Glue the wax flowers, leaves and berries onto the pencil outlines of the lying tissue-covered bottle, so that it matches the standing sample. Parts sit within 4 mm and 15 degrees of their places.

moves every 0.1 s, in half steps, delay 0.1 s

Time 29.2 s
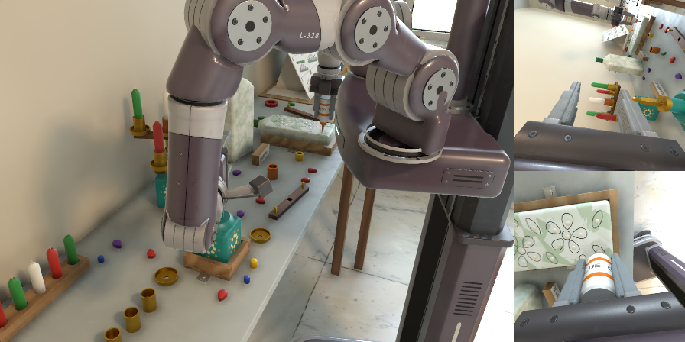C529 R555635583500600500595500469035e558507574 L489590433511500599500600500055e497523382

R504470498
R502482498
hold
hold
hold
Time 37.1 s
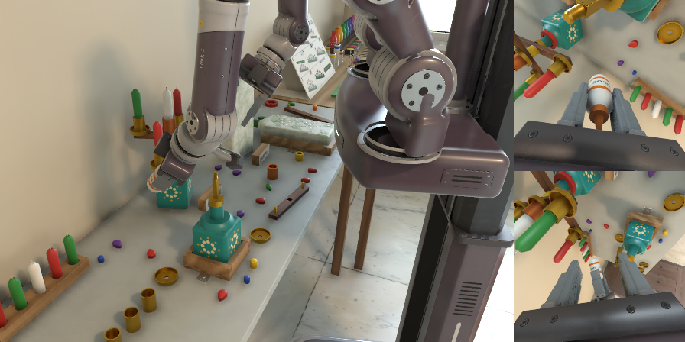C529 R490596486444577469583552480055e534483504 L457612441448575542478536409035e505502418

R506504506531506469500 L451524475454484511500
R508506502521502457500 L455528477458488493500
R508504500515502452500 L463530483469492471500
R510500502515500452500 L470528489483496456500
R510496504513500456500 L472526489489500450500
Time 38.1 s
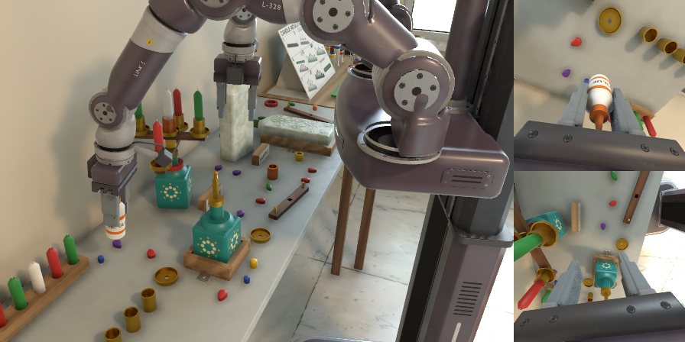C529 R493598487499600500599501489055e531483498 L436632431496600501489500401035e487528425

L500566496
L504544500500500500500
R502500500 L504520500
L502504500
hold
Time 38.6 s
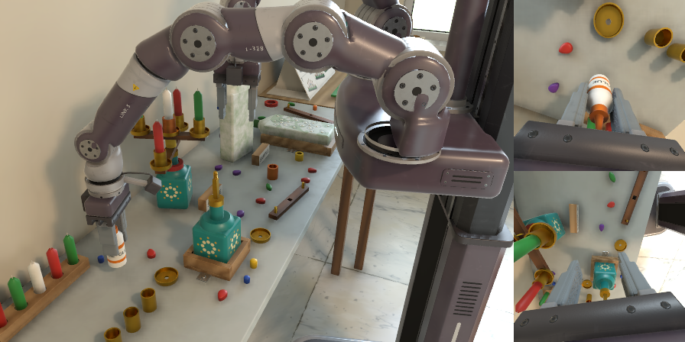C529 R493598487500600500599500489055e531483498 L435645430500600500489500401035e484538425

hold
L502514502
L504530502
L502530500
L502522500
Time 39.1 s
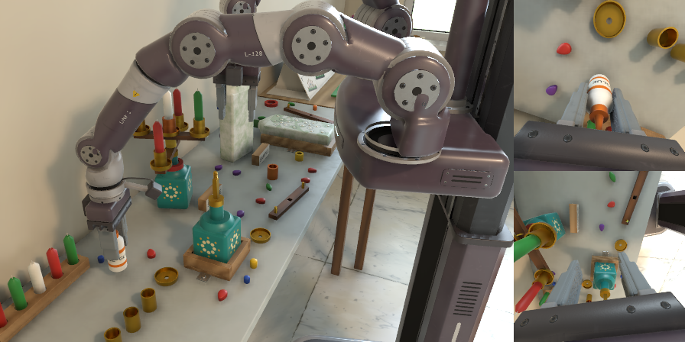C529 R493598487500600500599500489055e531483498 L435650430500600500489500401035e484543425

L502514500
L502510500
hold
hold
hold
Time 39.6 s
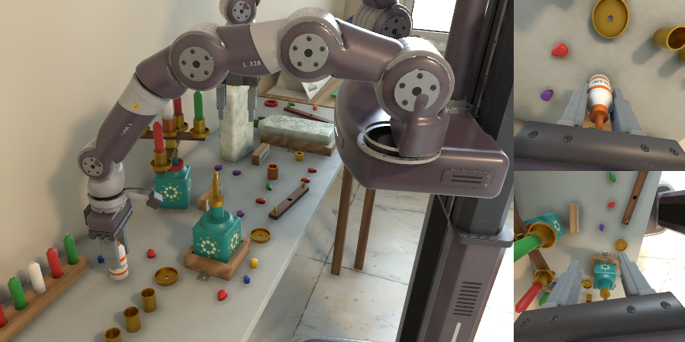C529 R493598487500600500599500489055e531483498 L435653430500600500489500401035e483545425

R502498500500502500477 L502500500500500500520
hold
R502498500500500500500
L502496502
hold
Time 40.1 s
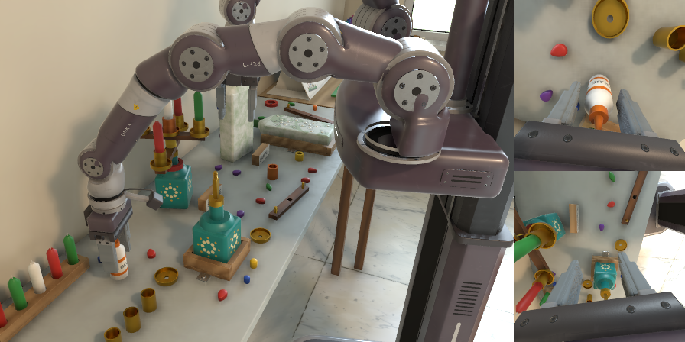C529 R493598487500600500599500489033e531483498 L435654430500600500489500401055e483546425

hold
R500498508500508500500 L502486500
R497498518500524502500 L502468500
R493498530498544506500 L502444500
R491500542496560508500 L502422500
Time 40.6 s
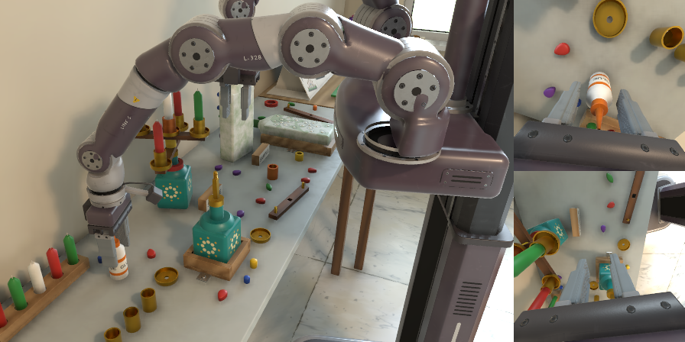C529 R492598491498600499596502471032e531482500 L435647430500600500489500401055e484540425

R490500556496570508500 L504414500
R490500566496572508500 L504416502
R496504570496572508500 L504428504500504498500
R502512572496572510500 L504446506500512498500
R506520570496572510500 L512462512498520500500
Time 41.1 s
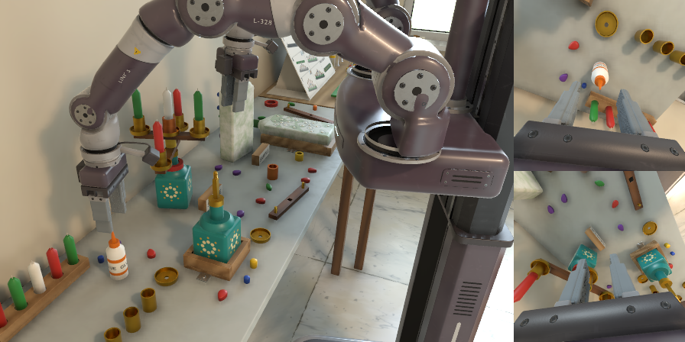C529 R490599508489599499556505417032e531482509 L436627431500600500485500401055e488524425

R508530564496572508500 L521470521498528500500
R508540560494570510500 L529480531500532500500
R504548554492570510500 L533494537500532500500
R499550548492568510500 L533510535500532498500
R495548542492564510500 L529524531500534498500
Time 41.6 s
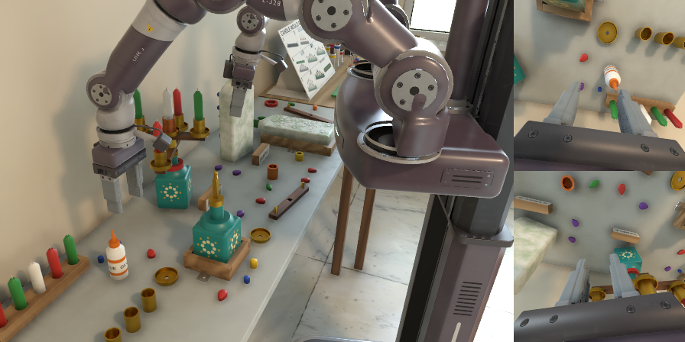C529 R490611523481598503492501400032e524488518 L443624439500600499457499410055e492518430

R493544536494554510500e463538527 L525536525500534500500
R493538528494546508500e465534523 L521542519500532500500
R495530522498538506500e470530513 L514544516500532500500
R496522516504528502500 L512546510502534500500
R496516512506522500500 L510548506502534500500
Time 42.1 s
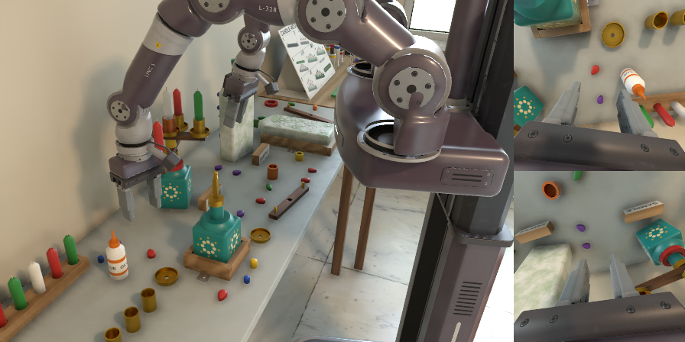C529 R488621531478597509452497412032e516496522 L447636445500600500430500428055e490525434

R496516510506520500500 L506548504500532500500
R496520514508524502500 L504546504500532502500
R495526520510532504500 L504542502500532502500
R489532526514540506500 L504534500500530500500
R485540530516548510500 L502526500500524500500
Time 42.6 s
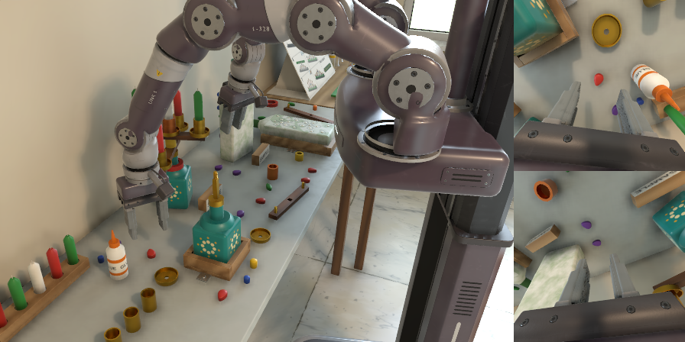C529 R485627536481595523430503429032e508504520 L448649445501600500412500453055e488534436

R483544533518550513500 L500516500500516502500
R481544533518548515500
R479542533517542518500
R479540529512534516500
R479538527508522512500
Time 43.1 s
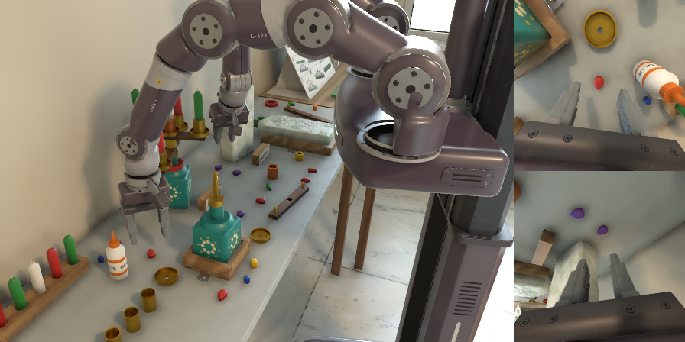C529 R480640545483588545407501464032e499520518 L448651445500600500409500459055e488536436

R479538525506510504500
R481534521
R482528517
R490516510
R498506502
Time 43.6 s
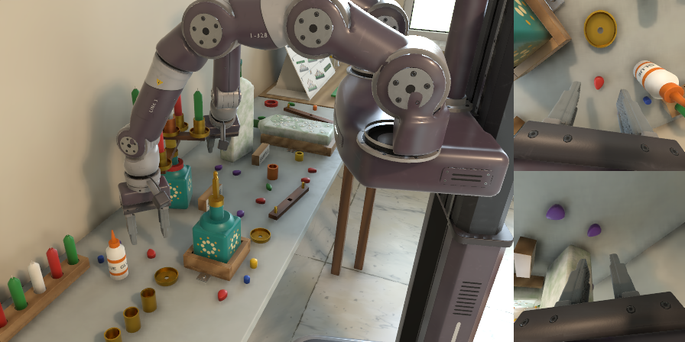C529 R475649551484586548405500468032e496530521 L448651446500600500409500459055e488536436

hold
R502498498
hold
hold
R506500498500490500500
R508504494500478500500
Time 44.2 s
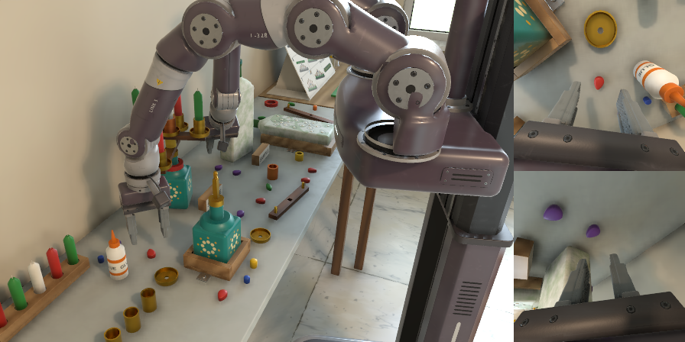C529 R475649550483587547406500465032e496530521 L448651445500600500409500459055e488536436

R506512494500466500500
R504520494500460500500
R504522494500466500500
R502522496500478500500
R500530498500490500500
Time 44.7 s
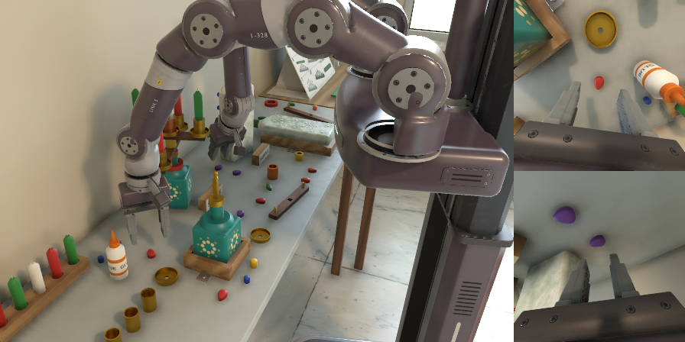C529 R476654549470587540420500439032e496535525 L448651446500600500409500459055e488536436

R502536500
R502528500
R502516498
R502506498
hold
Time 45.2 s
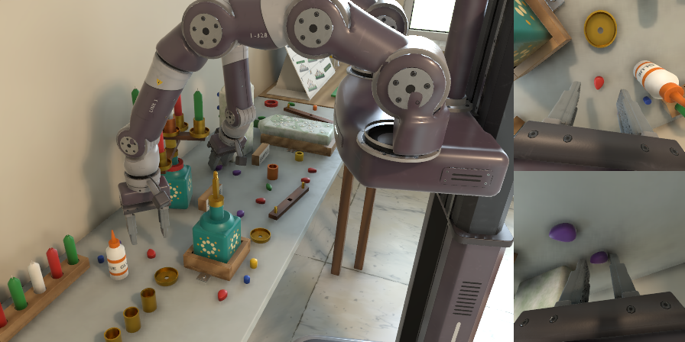C529 R475661549470587540421500439032e495542525 L448651445500600500409500459055e488536436

R502498500
hold
R502498500500498500489
hold
hold
R502498498500500502495
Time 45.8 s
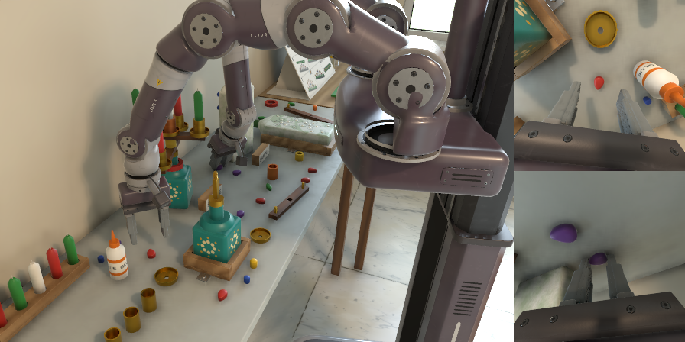C529 R476661549469587539422500438025e495542525 L448651445500600500409500459055e488536436

R502494498500500502495
R502478500
R504462498500502500500
R518462485500504500500
R533470473500506500500
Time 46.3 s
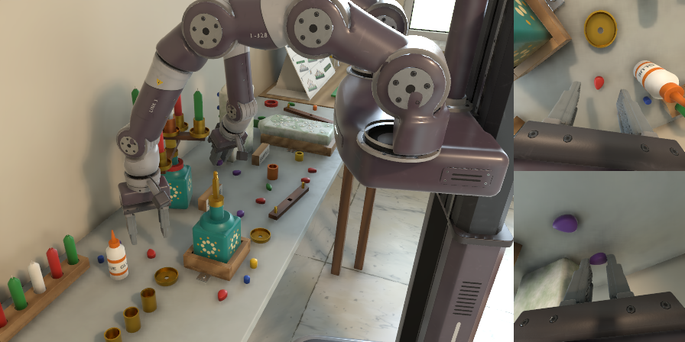C529 R477655548469587539421499439024e496536524 L448651446500600500409500459055e488536436

R541474471500506500500
R545472473500508498500
R555468478500510498500
R568462490500512500500
R576458516502516500500
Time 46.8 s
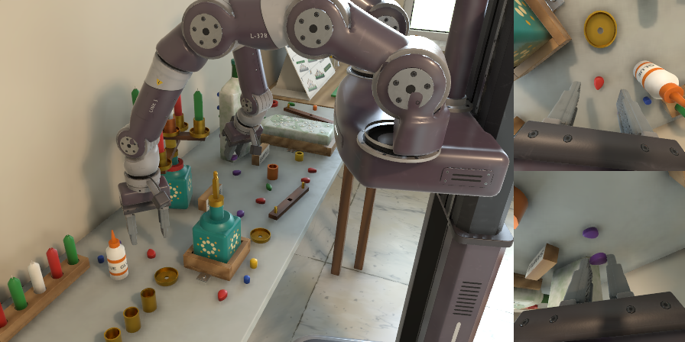C529 R491647542473587541416499446024e498528518 L448651445500600500409500459055e488536436

R583458544502518500500
R578466568500518500500
R570474586500518498500
R565482596502518498500
R563486600502520500500
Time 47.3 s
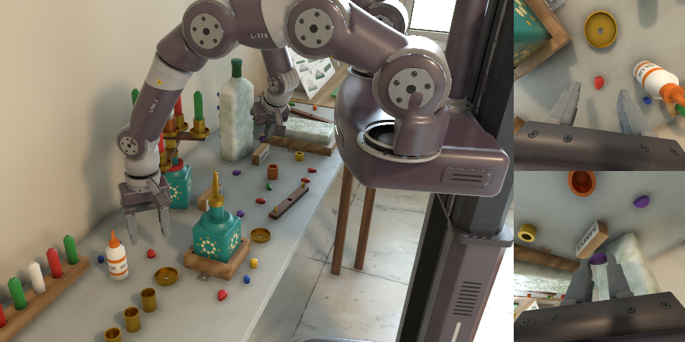C529 R509639557479587545409500459024e505521534 L448651445500600500409500459055e488536436

R563490600502520500500
R565492598502518500500
R569494596502518500500
R573494590502518500500
R574496578502518498500
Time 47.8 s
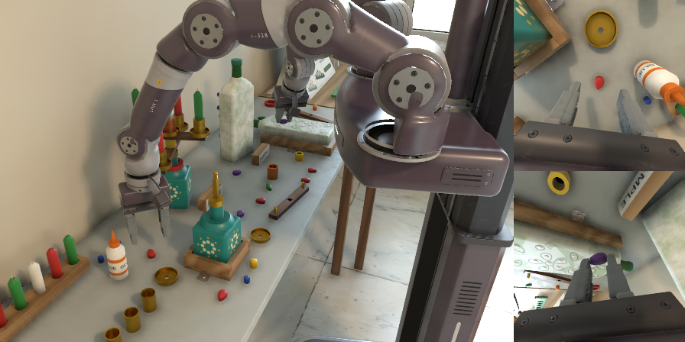C529 R528637586487587548403499476024e529518565 L448651446500600500409500459055e488536436

R570498566502518498500
R557498548502516498500
R545498533502514500500
R527498517
Re500500510
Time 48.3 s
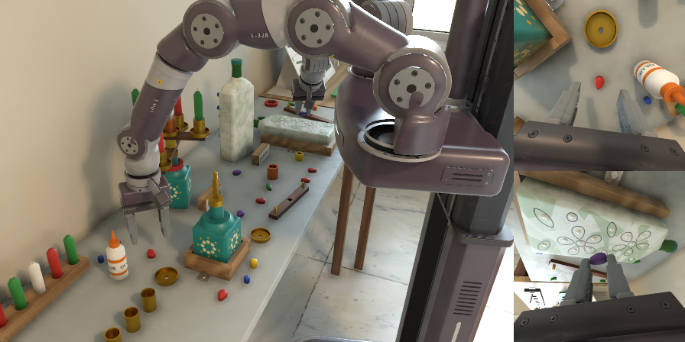C529 R541637597494587550401500489024e542518573 L448651446500600500409500459055e488536436

hold
hold
L502498498500500500472
hold
hold
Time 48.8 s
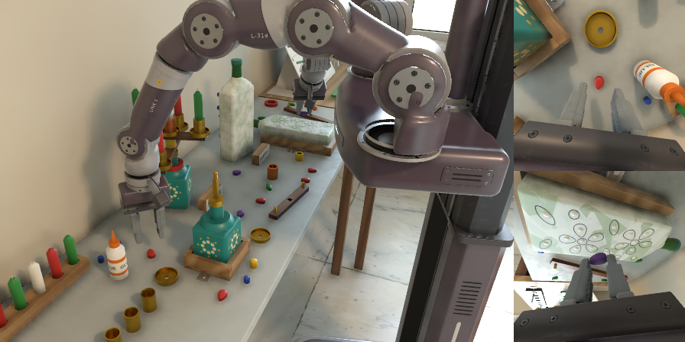C529 R541637598494587550401500489024e542518573 L448651446500600499409500459027e488536436

hold
R502500498 L502504498
R500518498500504500500 L502524498
R500534496500510500500 L500546498
R500536496500508500500 L500548500
R500528498500504500500 L500540498
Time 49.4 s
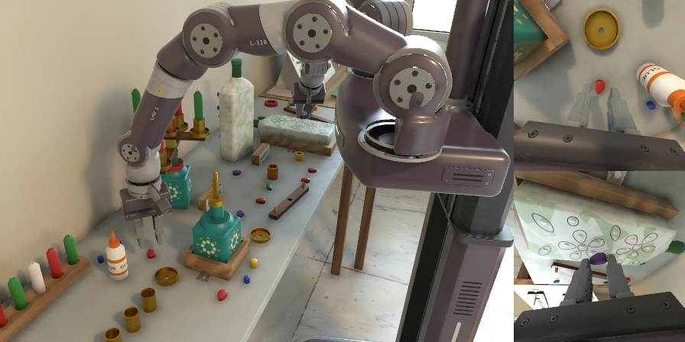C529 R541641597496587550400500492024e540522574 L448656446500600499409500459027e487542436

R502518498 L502526498
R504510496 L502514498
R502504498 L502506498
R502500498
hold
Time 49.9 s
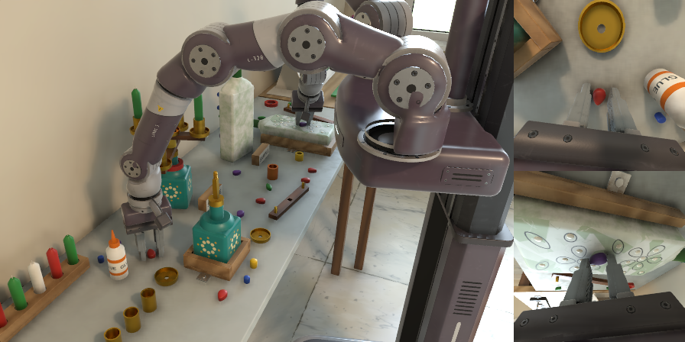C529 R541646597497587550400500494024e539527576 L448663446500600499409500459027e486548436

hold
hold
hold
L502498496
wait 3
R502500498500500500510 L500498498502500500486
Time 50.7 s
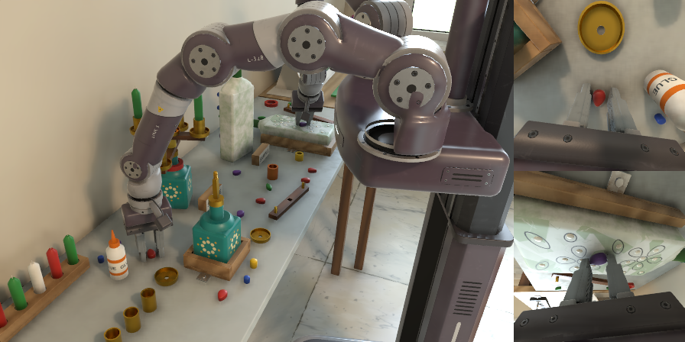C529 R541646597497587550400500494024e539527576 L448663445500600499409500459027e486548436

R502500498500500500506
L502498498500500500500
hold
R502486500 L502488500
R500468500 L502468500500500500494
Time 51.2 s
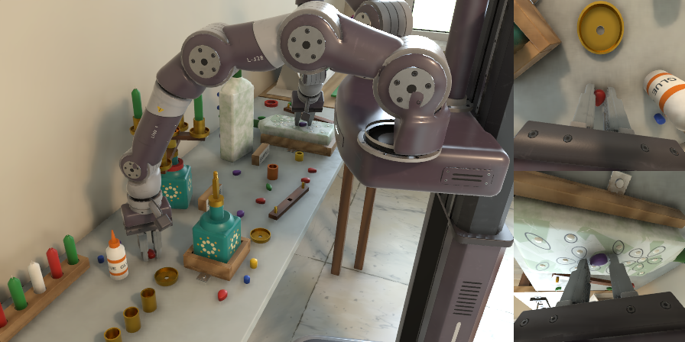C529 R541646597497587550400500494030e539527576 L448663445500600500409500459017e486548436

R496460492500498502500 L504446500500498500500
R487464480496496506500 L508430500500494500500
R475474471492492512500 L520418505500490498500
R465482461491488518500 L538410515500486498500
R461488453486486516500 L557414528500484498500
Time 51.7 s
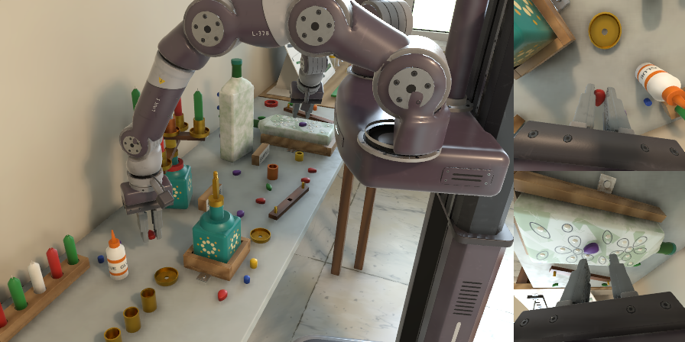C529 R536638593489588546401493490030e540518572 L451646447500600500411500454017e491528437

R458494447482486511500 L575428538500482498500
R460498445478488503500 L585444548500482498500
R462500445474490495500 L590462555502482498500
R464502445472490489500 L588476564502482498500
R464504445472490487500 L584484574502482498500
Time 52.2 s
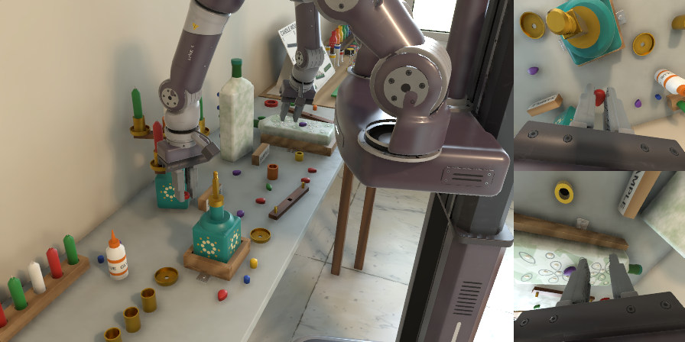C529 R526637579483595527402488482030e533513565 L472630460499600500420499440017e504511446

R466506447474490485500 L574492576500484498500
R471506451473490483500 L562496574500484498500
R477506459477492483500 L548498567502484498500
R483506468482494487500 L532498555502486498500
R489504478488496490500 L519498535502490498500
